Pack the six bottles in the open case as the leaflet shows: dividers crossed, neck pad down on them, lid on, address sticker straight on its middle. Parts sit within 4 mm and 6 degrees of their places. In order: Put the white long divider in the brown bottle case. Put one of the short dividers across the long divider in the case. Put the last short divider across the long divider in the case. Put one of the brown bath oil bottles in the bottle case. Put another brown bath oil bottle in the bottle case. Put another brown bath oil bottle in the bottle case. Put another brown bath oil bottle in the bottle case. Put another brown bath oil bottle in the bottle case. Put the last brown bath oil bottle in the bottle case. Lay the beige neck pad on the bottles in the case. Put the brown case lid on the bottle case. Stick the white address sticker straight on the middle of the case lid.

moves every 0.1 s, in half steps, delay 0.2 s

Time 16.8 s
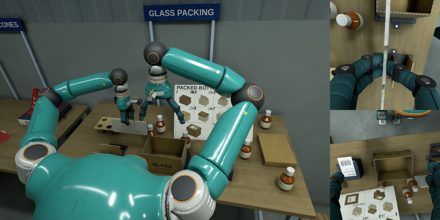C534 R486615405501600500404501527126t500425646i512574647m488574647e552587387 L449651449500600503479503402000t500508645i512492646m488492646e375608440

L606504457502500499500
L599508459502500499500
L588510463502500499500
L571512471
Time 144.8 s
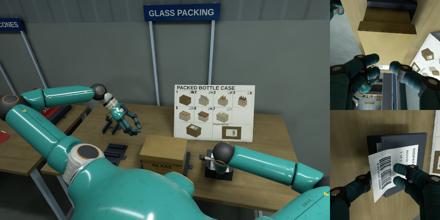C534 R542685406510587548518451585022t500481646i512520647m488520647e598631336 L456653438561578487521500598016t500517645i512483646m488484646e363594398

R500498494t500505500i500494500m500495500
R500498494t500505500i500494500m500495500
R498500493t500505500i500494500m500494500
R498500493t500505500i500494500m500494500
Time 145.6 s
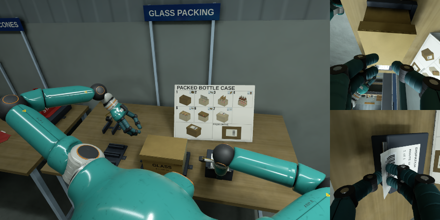C534 R541684402510587549518450585001t500491647i512509648m488509648e599630334 L456653438561578487521500598020t500519645i512482647m488482647e363594398

Rt500513492i500490494m500490494
R500498498t500512493
R501486504t500512494i500488495m500488495
R503470513
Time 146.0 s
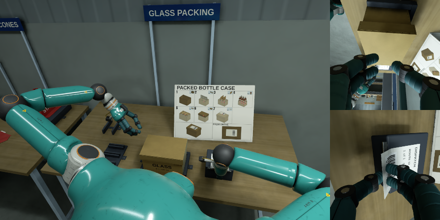C534 R541684403510587549518450585000t500494644i512508647m488508646e599630334 L456653438561578487521500598020t500519645i512482647m488482647e363594398

R504462517t500509496
R505464520
R503464521e498472508
R503464521
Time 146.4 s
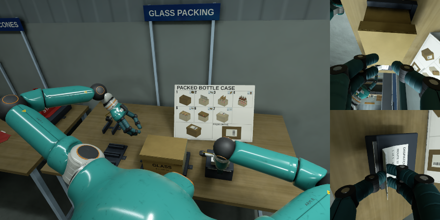C534 R542677406510587548518451585000t500495644i512507646m488507646e599626336 L456653438561578487521500598020t500519645i512482647m488482647e363594398

R503464519
R504466517
R505464520
R503462521500498500500
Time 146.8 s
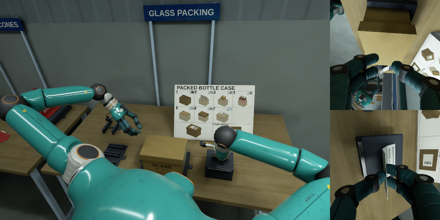C534 R543669411510587548518451585000t500494644i512507646m488507646e598621338 L456653438561578487521500598020t500519645i512482647m488482647e363594398

R494454525502494500500
R479448526502486500500
R455446524504470501500
R433448520506456500500
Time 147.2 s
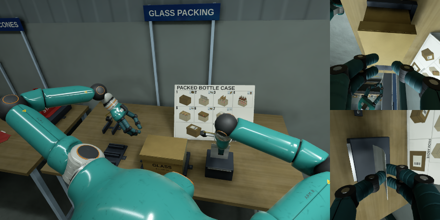C534 R541659416508587549514450586000t500494644i512507646m488507646e596616341 L456653438561578487521500598020t500519645i512482647m488482647e363594398

R429454519506448500500
R431462520506446501500e485488519
R435470519506446501500
R438478517506446501500
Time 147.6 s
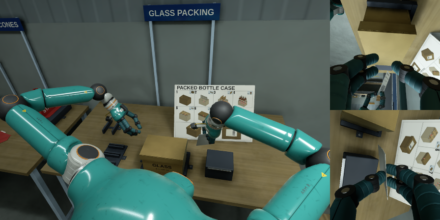C534 R526649421488585552482447583000t500494644i512507646m488507646e592612345 L456653438561578487521500598020t500519645i512482647m488482647e363594398

R440484518507446504500
R440488518507446504500
R438492517505446503500
R435496519505446503500
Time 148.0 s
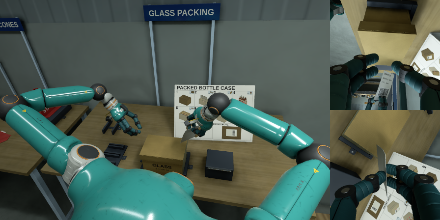C534 R512645424466582546452443566000t500494644i512507646m488507646e588615351 L456653438561578487521500598020t500519645i512482647m488482647e363594398

R433500520505446505500
R432502522505446505500
R431504522503450505500
R431504522503456505500
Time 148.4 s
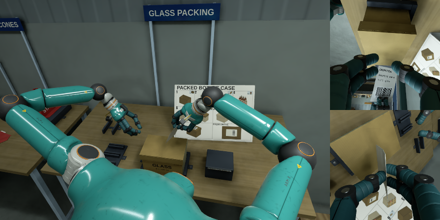C534 R498645428449579533434439544000t500494644i512507646m488507646e581619357 L456653438561578487521500598020t500519645i512482647m488482647e363594398

R438506517503464505500
R451510512503474503500
R471516509502486500500
R488518505502494500500
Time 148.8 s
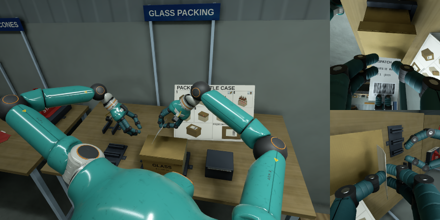C534 R484646432438577516426436520000t500494644i512507646m488507646e567622367 L455653438561578487521500598020t500519645i512482647m488482647e363594398

R498512501
R500504500500500500500
hold
hold
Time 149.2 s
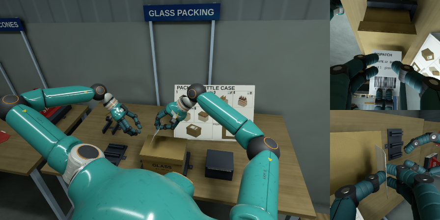C534 R481649433438577514425436516000t500494644i512507646m488507646e563624369 L456653438561578487521500598020t500519645i512482647m488482647e363594398

R500514498498500501500t500508497i500489495e505502497
R503526497
R507532498
R509532498 L502502499500500502500
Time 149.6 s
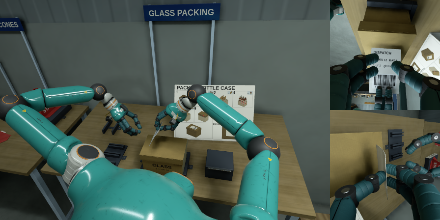C534 R481651432437577513425436517000t500494644i512507646m488507646e564625368 L456653438561578487521500598020t500519645i512482647m488482647e363594398

R515530498500498502500 L515508498502502515500
R524528496501498504500 L528514495505502530500
R528528495500500506500 L534518494507500537500
R528526495502500507500 L536520495509500537500
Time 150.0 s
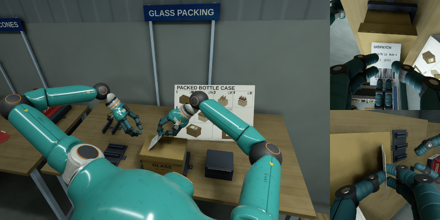C534 R484658432436576512426435516000t500494644i512507646m488507646e567631366 L458655437552585488522501598020t500519645i512482647m488482647e366596404

R524524496502500507500 L536520495509500537500
R519524497502500507500 L534518494508500535500
R516522496500500508500 L526514496505500528500e557512554
R513520497500500506500 L517510498503500519500e544506536
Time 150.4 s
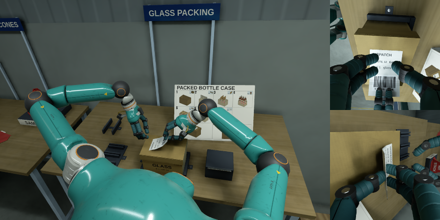C534 R489664430432572513430430515000t500494644i512507646m488507646e572637362 L466659436526596494522500598020t500519645i512482647m488482647e378602420

R506510500 L509504498501500511500
hold
R500498500
hold
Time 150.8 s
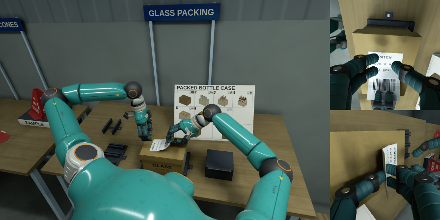C534 R491666430430570514432428515000t500494644i512507646m488507646e573640361 L468661436517598496522501598020t500519645i512482647m488482647e384603425

L502504499502500500500
L513512497504500509500
R500502500 L526522494504500517500
R504508501501502504500 L532528496503500521500
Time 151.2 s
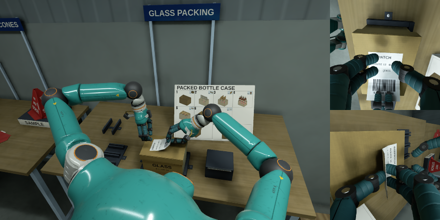C534 R491666430430570514432428515000t500494644i512507646m488507646e573640361 L469662435514599497522500598020t500519645i512482647m488482647e386604426

R506512500 L528530495503500519500
R509514498501500504500 L518524494503500511500
R507512498502500507500 L509520498503500505500
R505514497502500507500 L502520500
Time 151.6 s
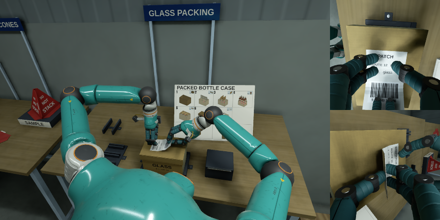C534 R492668430428568515434426515000t500494645i512507646m488507646e574643359 L474668434501600500521500598020t500519645i512482647m488482647e398608434

R504512499500500506500 L502520499
R504506501 L502518499
L500516500
L500514500
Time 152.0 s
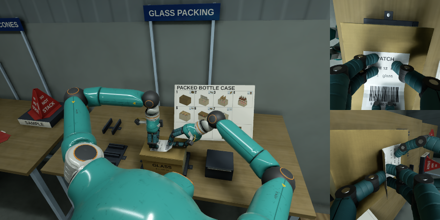C534 R493671430425564515437423514000t500494645i512507646m488507646e575646357 L475671434500600500521500598019t500519645i512482647m488482646e400609434

Rm500489495 L500514500498500501500
hold
L498512500
Lt500501501
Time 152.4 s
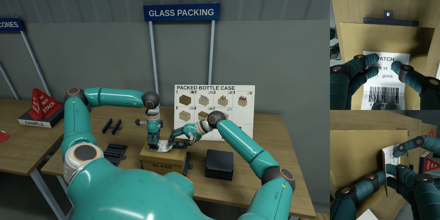C534 R493671430425564515437424514000t500494645i512507646m488507646e575646357 L475672434500600500521500598019t500518645i512482646m488482646e400610434

Li500499500
hold
Li500499501
hold
R500498502 Lt500502502m500499501
hold
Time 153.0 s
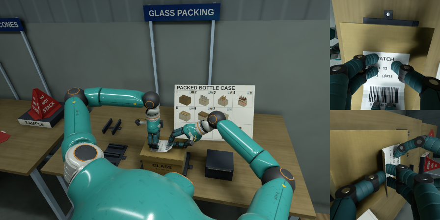C534 R493671430425564515437424514000t500494645i512507646m488507646e575647357 L475672434500600500521500598019t500518645i512482646m488482646e400610435

hold
Lt500503501
hold
Rt500504498i500494497m500494497
Rt500501500i500499500m500499500 Lt500503501
Rt500498500i500502500m500502500 Lt500503501
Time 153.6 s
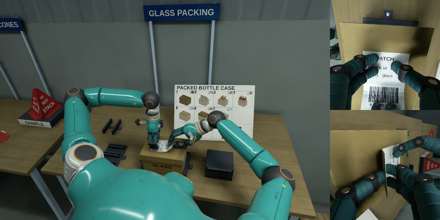C534 R493670430425564515437424514000t500494645i512507646m488507646e575646357 L475672434500600500521500598019t500518645i512482647m488482647e400610435

Rt500497500i500503500m500503500 Lt500504501
Rt500496500i500504500m500504500 Li500498500
Rt500491500i500508500m500508500
Rt500484500i500512500m500512500
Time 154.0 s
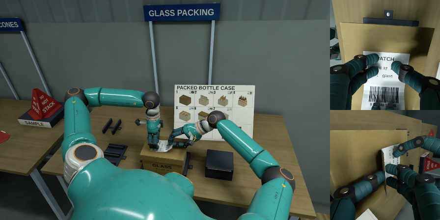C534 R493670430425564515437424514001t500491645i512509647m488509646e575646357 L475672434500600500521500598019t500519645i512483646m488483647e400610435

Rt500483500 Li500498501
Rt500486500 Lm500498501
Rt500491500 Lt500504502
hold
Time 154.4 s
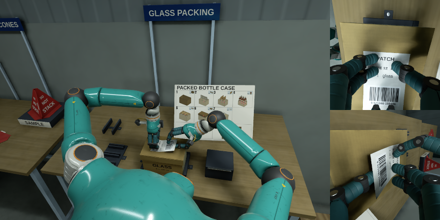C534 R493670430425564515437423514026t500476645i512519647m488519646e575646357 L475672434500600500521500598019t500519645i512482646m488483646e400610435

R504502501500500500500t500496501 Lm500497501
Rt500497501
Rt500498501
Rt500499501
R506502501t500494501i500505500m500505500
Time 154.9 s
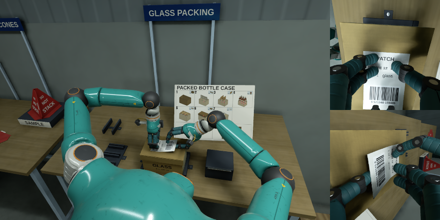C534 R493670430425564515438423514030t500474645i512521647m488521647e575646357 L475672434500600500521500598019t500519645i512482647m488482647e400610435

R508502500
R513502499t500493501 Lt500505502
R516502500t500493501 Li500499501
R511504499
